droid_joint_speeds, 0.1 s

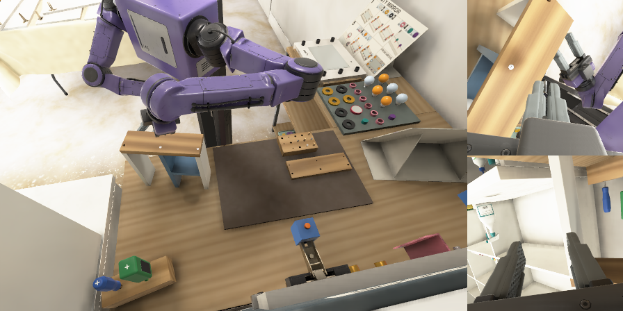R joints 50 5 65 114 -90 141 -135, 335 89 144, 97 18 -16, -17 98 2, 50. L joints 67 94 125 127 98 100 154, 359 260 323, -6 -55 -83, -48 -71 51, 6. Torso joints 828. Base. Camera 558 700 799, -43 -36 -83, -62 79 -2

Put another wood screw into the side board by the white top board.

[0.00, 0.00, 0.00, 0.00, 0.00, 0.00, 0.00, 0.46, 0.00, 0.00, 0.00, 0.00, 0.00, 0.00, 0.00, 1.00, 0.000, 0.000, 0.000, -0.24]
